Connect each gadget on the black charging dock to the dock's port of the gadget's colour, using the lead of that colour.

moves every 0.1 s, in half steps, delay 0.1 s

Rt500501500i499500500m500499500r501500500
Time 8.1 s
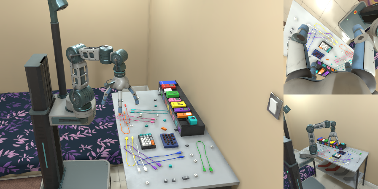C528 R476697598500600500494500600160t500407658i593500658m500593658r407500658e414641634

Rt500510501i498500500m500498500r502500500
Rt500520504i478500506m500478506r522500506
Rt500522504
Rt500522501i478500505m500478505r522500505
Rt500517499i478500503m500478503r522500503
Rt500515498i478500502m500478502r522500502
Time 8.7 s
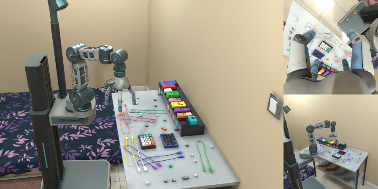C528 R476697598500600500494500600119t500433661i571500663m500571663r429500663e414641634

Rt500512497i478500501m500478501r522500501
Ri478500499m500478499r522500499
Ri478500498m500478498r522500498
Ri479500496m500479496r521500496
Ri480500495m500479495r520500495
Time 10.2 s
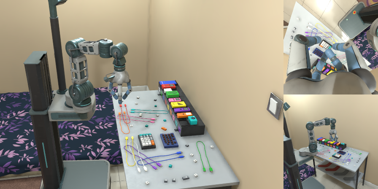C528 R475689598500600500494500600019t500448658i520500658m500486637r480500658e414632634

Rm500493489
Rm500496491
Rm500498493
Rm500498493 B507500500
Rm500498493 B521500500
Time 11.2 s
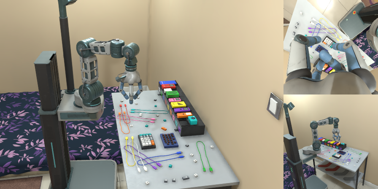C528 R492689599500600500494500600008t500448658i520500658m500476612r480500658e430633635

Rm500500493
Rm500500493
Rm500501493
Rm500501493
hold
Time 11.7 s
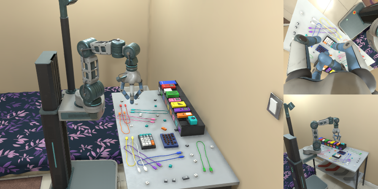C528 R491689598500600500495500600008t500448658i520500658m500476602r480500658e430633635

hold
Rt500512500
Rt500514504
Rt500517502
Rt500526494
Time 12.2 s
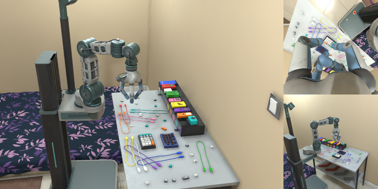C528 R491689598500600500495500600000t500461661i520500658m500477598r480500658e430633635

Rt500534485
Rt500532484
Rt500526485
Rt500521487
Rt500519487
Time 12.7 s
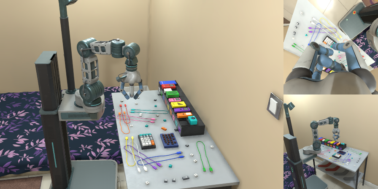C528 R491689598500600500495500600000t500505640i520500658m500477598r480500658e430633635

Rt500518486
Rt500517485
Rt500514487
R504502498500502500500
R519514494502512499500t500509491
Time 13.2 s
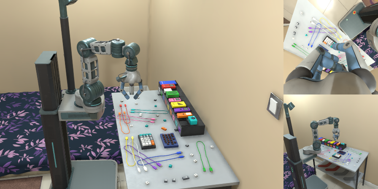C528 R491689598500600500495500600000t500520629i520500658m500481596r480500658e430633635

R539528489504524500500
R561542484506536499500
R574550480506544499500
R580556477505548498500
R582558476507550497500
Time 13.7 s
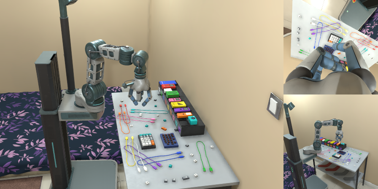C528 R507700594501600505528495596000t500521629i520500658m500481596r480500658e446634628

R582558476506552495500
R583558476506552495500
R582558476504550494500
R581558476504550494500
R582558476504552494500
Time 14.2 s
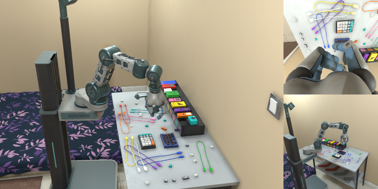C528 R526715588507599509564489576000t500521629i520500658m500481596r480500658e461639621

R583558476503552492500
R583558476503552492500
R582558476502552490500
R582558478500552491500
R582556478500550491500
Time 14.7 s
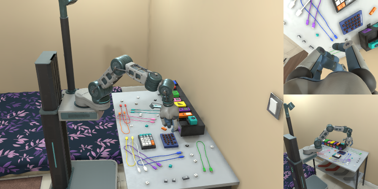C528 R550732582517598507593482533000t500521629i520500658m500481596r480500658e481652615

R579554480500548491500
R570550479499544492500
R554538484499534494500
R539526489498524495500
R521512493498514496500
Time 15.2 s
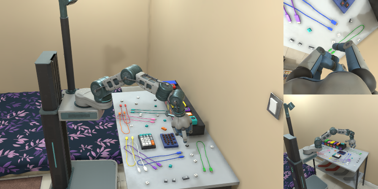C528 R567744577523597500597477500000t500521629i520500658m500481596r480500658e492664613

hold
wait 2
R500500500
hold
hold
R492500521500498500500
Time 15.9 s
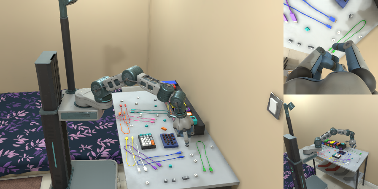C528 R568744577524597500597476498000t500521629i520500658m500481596r480500658e492665614

R482500543500496500500
R473498567500494500500
R466498581500494500500
R463500589500494500500
R462500592500494500500
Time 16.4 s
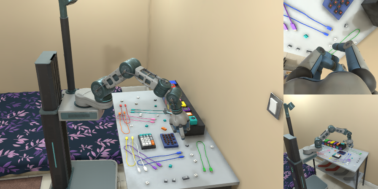C528 R562744592525597500597475502000t500521629i520500658m500481596r480500658e486651624

R461500592501492502500
R461500592501492502500
R461500592501492502500
R462500590501494502500e468472541
R462500592501494502500e467476539
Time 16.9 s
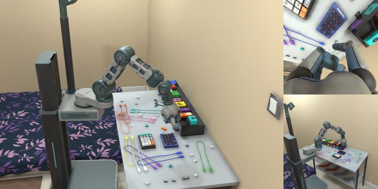C528 R551744616525597502597475508000t500521629i520500658m500481596r480500658e477641637

R462502590501492502500
R462500592500492500500
R463500593500494500500
R462500590501494502500
R462500590501492502500
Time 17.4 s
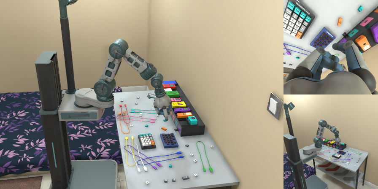C528 R541744641525597503596475514000t500521629i520500658m500481596r480500658e469636648

R464500584501492502500
R468500576501494502500
R476500559
R483500541500498500500
R492500521
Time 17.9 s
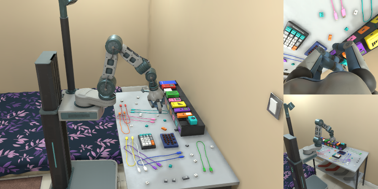C528 R533744660524597504595476519000t500521629i520500658m500481596r480500658e462634656

hold
hold
hold
hold
hold
hold
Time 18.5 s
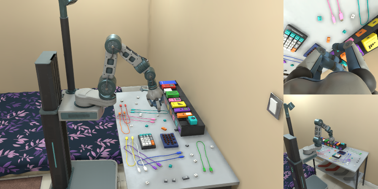C528 R533744662524597504595476519000t500521629i520500658m500481596r480500658e462634656

Ri508500499r492500499
hold
Ri508500499r492500499
Ri511500500r489500500
Ri512500501r488500501
Ri513500501r487500501
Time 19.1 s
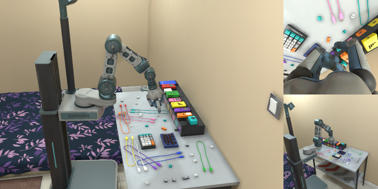C528 R533744662524597504595476519000t500521629i531500657m500481596r469500657e462634656

Ri512500501r488500501
hold
hold
hold
hold
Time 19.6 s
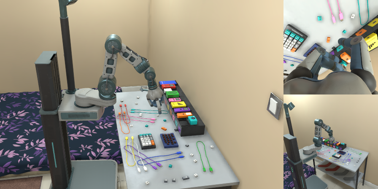C528 R533744662524597504595476519000t500521629i544500658m500481596r456500658e462634656

R524500494
R550500489
R573500482
R587498478502502499500
R597496476
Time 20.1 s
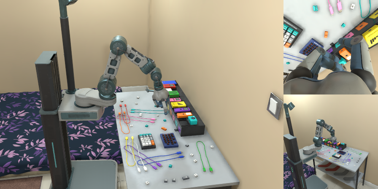C528 R547744659524597505595476519000t500521629i544500658m500481596r456500658e474637656

R600498474501502497500
R601498476
R599496475501502497500
R595496477
R587498478
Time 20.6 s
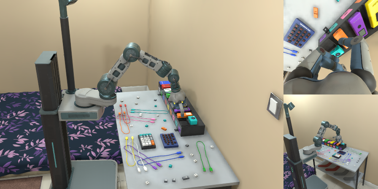C528 R573743652524597505595476517000t500521629i544500658m500481596r456500658e493647653

R568498485498502496500
R545498488
R524498494
R508498499
hold
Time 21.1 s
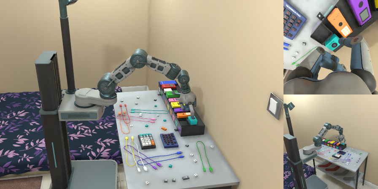C528 R584743649525597505595475516000t500521629i544500658m500481596r455500658e500654653

hold
R500500500
hold
hold
R511516506500500504500
R524532509499500507500
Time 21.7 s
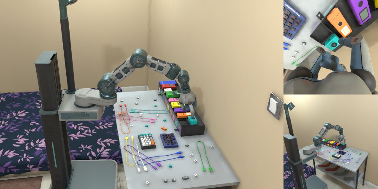C528 R584744650524597504595475516000t500521629i544500658m500481596r455500658e501655653

R526536510499500507500
R519528507500500504500
R508518503
R504516500
R503514501
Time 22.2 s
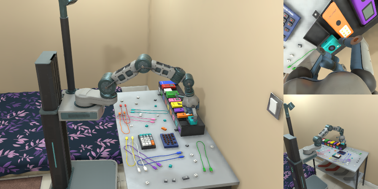C528 R588751651520598504596479517000t500521629i544500658m500481596r455500658e508663654

R500514500
R499514498
R500512496
R501508493
R501506493
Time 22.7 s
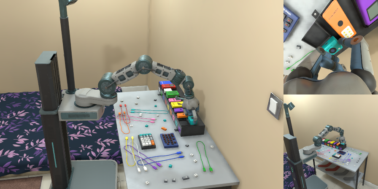C528 R589755651521598504596479517000t500521629i545500658m500481596r455500658e508664654

R501508493i501500499
R500512496
R501510497
hold
hold
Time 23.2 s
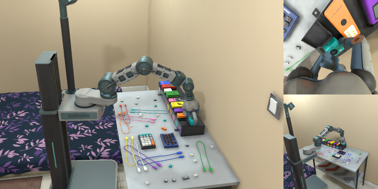C528 R589757649521598504596479516000t500521629i546500657m500481596r455500658e509665653

hold
Ri493500501r506500500
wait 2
Ri492500500
Ri491500499
Ri491500498r501500499
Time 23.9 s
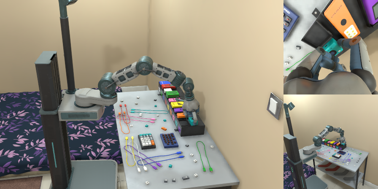C528 R589757650521598504596479517000t500521629i539500658m500481596r460500658e509665653

Ri493500497
Ri495500497r504500498
Ri498500497r507500497
Ri501500498r510500497
Ri503500499r512500497
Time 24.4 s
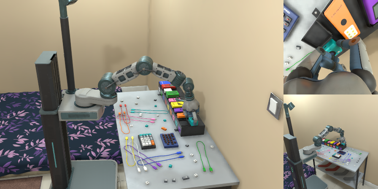C528 R589757649521598504596479517000t500521629i537500656m500481596r459500657e509665653

hold
R500496500
R500482500
R500468500
R500462500
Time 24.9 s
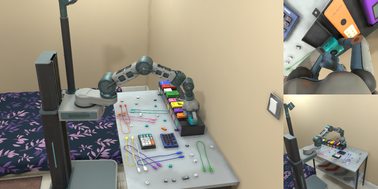C528 R589754649521598504596479517000t500521629i543500656m500481596r466500656e508664653

R500466500
R500480500
hold
hold
hold
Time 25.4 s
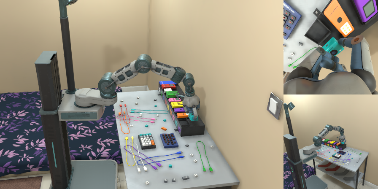C528 R589749649521598504596479517000t500521629i543500656m500481596r466500656e507662653

hold
hold
R480498496
R462498493501502502500
R451498489
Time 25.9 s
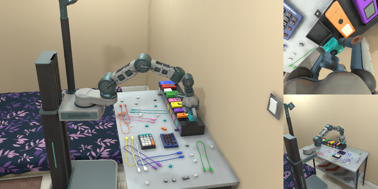C528 R585749649520598504597479516000t500521629i543500656m500481596r466500656e505659653

R450500492501502502500
R452500491
R456502491501502502500
R471510493
R486518498
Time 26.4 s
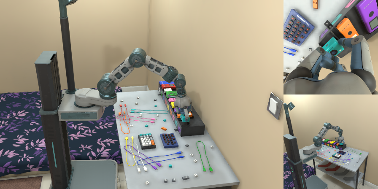C528 R574750647520598504597480514000t500521629i543500656m500481596r466500656e498652651

R496522500
R500522500
R504516498
R504510500
R505504502
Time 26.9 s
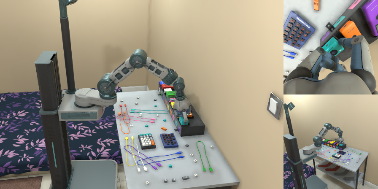C528 R574755646519598504597480514000t500521629i543500656m500481596r466500656e500654651

R505502502
R503504501
R500506500
hold
hold
